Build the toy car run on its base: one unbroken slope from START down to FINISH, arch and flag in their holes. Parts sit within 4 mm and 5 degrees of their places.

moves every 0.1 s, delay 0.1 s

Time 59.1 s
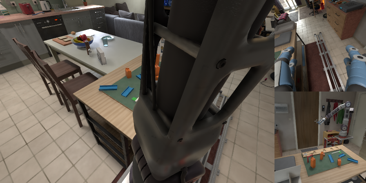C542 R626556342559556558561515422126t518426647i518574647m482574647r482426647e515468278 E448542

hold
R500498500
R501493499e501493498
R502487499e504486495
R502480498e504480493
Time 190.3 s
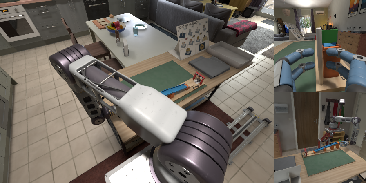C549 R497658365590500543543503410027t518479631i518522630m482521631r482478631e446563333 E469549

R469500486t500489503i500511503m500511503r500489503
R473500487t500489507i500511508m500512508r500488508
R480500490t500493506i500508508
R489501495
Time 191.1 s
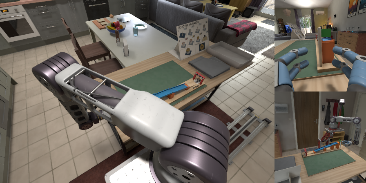C549 R482658358590500543543503410059t518463638i518538639m482538639r482462639e439564323 E469549

Rt500494504i500505503m500505503r500495503
Rt500483509i500517508m500516508r500484508
Rt500472508i500528508m500527508r500473508
Rt500472504i500525505m500524505r500476505
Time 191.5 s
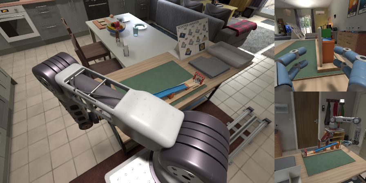C549 R482658358590500543543503410073t518456643i518544643m482544642r482456642e439564323 E469549

Ri500520500m500520500r500480500
Rt500491499i500510499r500490499
Rt500496499
hold
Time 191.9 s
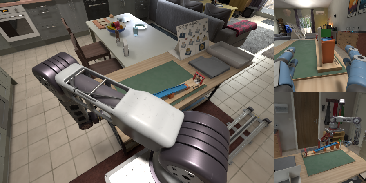C549 R482658358590500543543503410126t518427647i518573647m482572646r482428646e439564323 E469549

Rt500499500
R501498500t500506500i500498500m500497500r500503500
R508492500499500502500t500509500i500494500m500493500r500507500
R516486500497500506500t500511500i500491500m500491500r500509500
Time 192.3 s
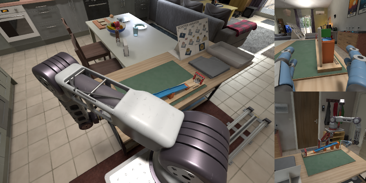C549 R482657358590500543543503410126t518427647i518574647m482573646r482427646e439564323 E469549

R519482500495499511500t500510500i500490500m500490500r500510500
R518481500493498514500t500508500i500490500m500490500r500510500
R517480501492498516500t500506500i500490500m500489500r500511500
R518481502491499517500t500505500i500489500m500489500r500511500
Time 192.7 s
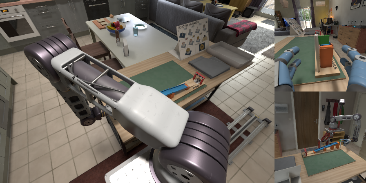C549 R489651358588515544545502410105t518440647i518562647m482561646r482439646e443547325 E469549

R518482503491499518500t500505500i500490500m500494500r500506500
R519482505491498518500t500506500i500496500m500494500r500505500
R520483506491498517500m500499500r500501500
R520484508491498517500t500504501i500487500m500485500r500515500
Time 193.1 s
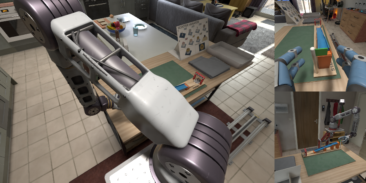C549 R497644359580543543546502411088t518447647i518551647m482551646r482449646e455523327 E469549

R520486509491498517500t500497500i500499500m500498500r500502500
R521487509490498517500t500500499i500499500
R521488510490498517500t500503500i500498500m500499500r500501500
R521489511490498517500t500504500i500502500m500503500r500497500
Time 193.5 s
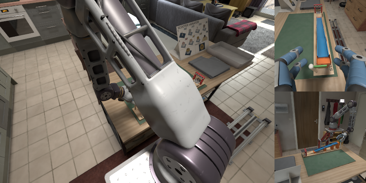C549 R505639363565566537549502413083t518448647i518547647m482546647r482454646e475504329 E469549

R522491511490498517500t500502500
R523494511490498516500
R524497511491498515500
R523501511492499514500
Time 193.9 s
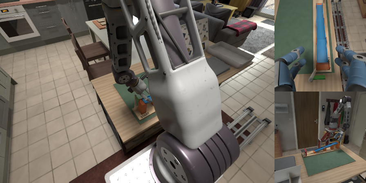C549 R515635368543586526551501414081t518452647i518548647m482548647r482452647e502489330 E469549

R520509507494499510500
R514514504497499505500
R507511501499500502500
hold
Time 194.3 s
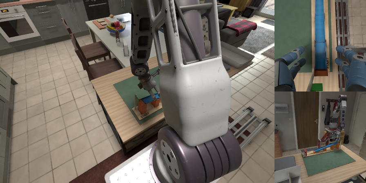C549 R522639370532593520553501415081t518452646i518548647m482548647r482452646e510489334 E469549

R500500500500500500500
hold
hold
R500505501t500502500i500499500m500498500r500502500
R501510502t500506500i500496500m500495500r500506500
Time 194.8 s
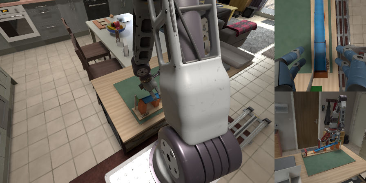C549 R523640371531593520552501415081t518452646i518548647m482548647r482452646e511490335 E469549

R502513502499500499500t500509500i500492500m500491500r500509500
R502514501t500510500i500490500m500489500r500511500
R501514502499500499500t500510500i500489500m500488500r500511500
R501513501t500510500i500488500m500488500r500512500
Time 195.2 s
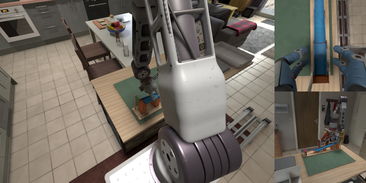C549 R523646371532593519552499415063t518462646i518540647m482539647r482461646e509494340 E469549

R501511501t500511500i500488500m500488500r500512500
R501510500t500503499i500495499m500495499r500505499
R500507500t500514497i500480495m500481495r500519495
R500505500t500502500i500498500m500500501r500500501
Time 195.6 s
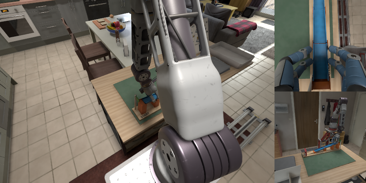C549 R524650372533593519552499415041t518472646i518529647m482528646r482472646e508498344 E469549

R500503500t500502500i500495499m500494499r500506499
Rt500508497i500486495m500478494r500521494
Rt500518493i500473488m500467487r500532487
R500501500t500513495i500481492m500473490r500527490
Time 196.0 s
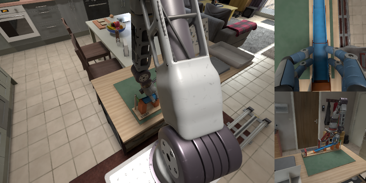C549 R524651372532593519552499415018t518481644i518515643m482527646r482473646e508500345 E469549

Rt500490504i500516506m500498501r500502501
hold
hold
R501499501m500496500r500504500
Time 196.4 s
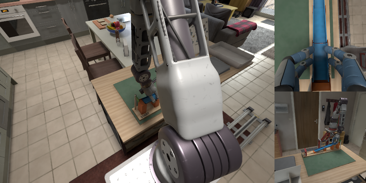C549 R524651372532593519552499415028t518477646i518521646m482528647r482472647e508500345 E469549

R501496501
R501494501m500495499r500505499
R500495500500500501500m500494499
R499498498498500503500r500506499
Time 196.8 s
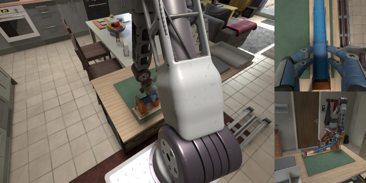C549 R524649372532593519552499415034t518475646i518525647m482528648r482472647e509498344 E469549

R497500498497500505500m500493498
R498501499m500493498r500507499
R499503499m500492498
R499504499r500508498
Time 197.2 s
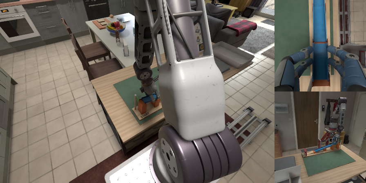C549 R523649371528595516552499415034t518475646i518525647m482527647r482472647e511497343 E469549

R499505500m500492498
R499505500r500509498
R500504500m500491498r500509498
R500500500r500509498
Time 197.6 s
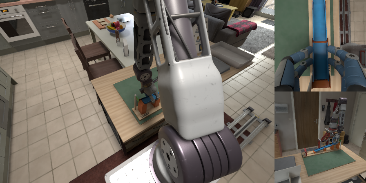C549 R523651371528595516552499415034t518475646i518525647m482528647r482473647e510499345 E469549

Rm500490498
Rr500510498
Rm500489497
Rr500511497
Rm500488497
hold
R500498500
R501496500m500487497r500512497
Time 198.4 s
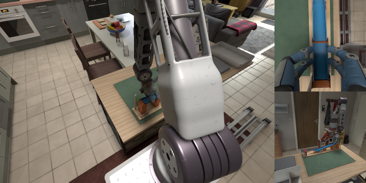C549 R523651371528595516552499415034t518475646i518525647m482527647r482473647e510499345 E469549

R501495500
R501495500500500501500
R501496500500500503500m500486497r500513497
R501499500499500504500
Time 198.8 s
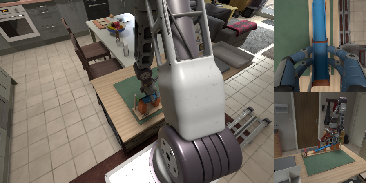C549 R523649371527595516552499415034t518475646i518525647m482527647r482473647e511497343 E469549

R500502500499500503500m500485496
R499504500r500514496
R499504500
R499504500m500485496r500515496
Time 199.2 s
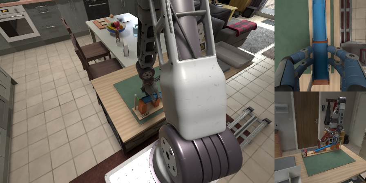C549 R523650371524596515552501415034t518475646i518525647m482527647r482473647e513497343 E469549

R499504499m500484496
R499504499
R500503499r500516496
R500502500
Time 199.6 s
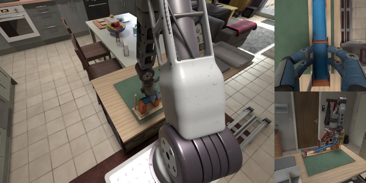C549 R523651371524596515552501415034t518475646i518525647m482527647r482473647e512498345 E469549

Rm500483495r500517495
hold
R500501500
Rr500518495
Rt500497500i500503500m500485496r500516495
Rt500494500i500506500m500489496r500512496
Rt500491500i500509500m500494497r500507496
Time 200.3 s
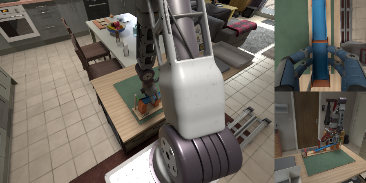C549 R523652371524596515552501415039t518472646i518528647m482527647r482473647e512498345 E469549

Rt500489500i500511500m500499498r500502497
Rm500501499r500500498
Rm500503499r500498499
Rm500504500r500497500
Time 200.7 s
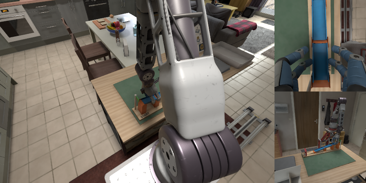C549 R523652371524596515552501415059t518462646i518537647m482529645r482471645e512499345 E469549

Rm500505500r500495501
Rm500507501r500493502
Rm500507501r500493502
Rm500505501r500495501
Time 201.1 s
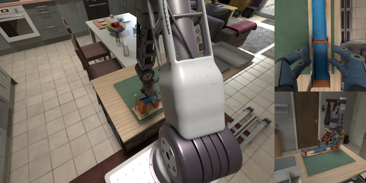C549 R523652371524596515552501415061t518462646i518538647m482536646r482464646e512499345 E469549

hold
hold
R501491501t500498500i500502500m500502500r500497500
R503481502t500495500i500506500m500506500r500494500
R510476506502499496500t500492500i500509500m500509500r500491500
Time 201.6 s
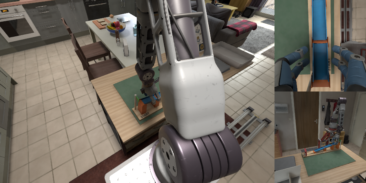C549 R523651371524596515552501415061t518461646i518538647m482538646r482462646e512498344 E469549

R516477511505499491500t500492500i500508500m500509500r500492500
R521482513507500486500
R523489514509500484500i500503500r500497500
R523496516510499483500
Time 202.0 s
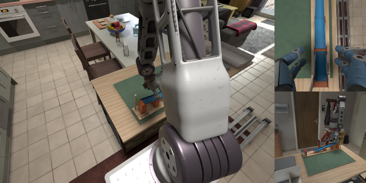C549 R529641375534592521553500415078t518453646i518547647m482548646r482453647e514492339 E469549

R524500516510499483500
R523504515509500483500
R521507513508500485500
R516512511506499489500
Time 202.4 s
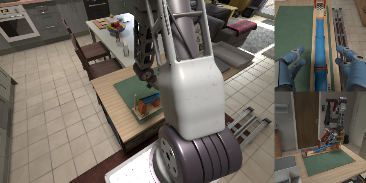C549 R540640382554577533553499415080t518452646i518548647m482548646r482452647e510499345 E469549

R513514508504499494500
R507510504
R502504501500500499500
hold
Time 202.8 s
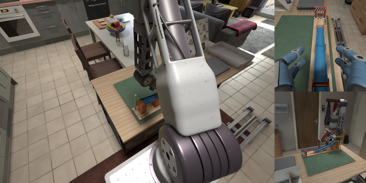C549 R545645385561569538554499416080t518452646i518548647m482548646r482452647e509507352 E469549

hold
R501504500t500503500i500499500m500498500r500502500
R502509500t500506500i500495500m500494500r500505500
R503512501500501500500t500509500i500492500m500491500r500509500
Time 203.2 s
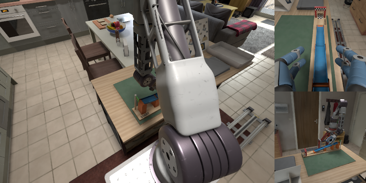C549 R545645386562569538554498416080t518452646i518548647m482548646r482452647e509508353 E469549

R503513502t500511500i500489500m500489500r500511500
R502514502t500511500i500489500m500488500r500511500
R502513501t500511500i500488500m500488500r500512500
R502511501t500510500i500488500m500488500r500512500
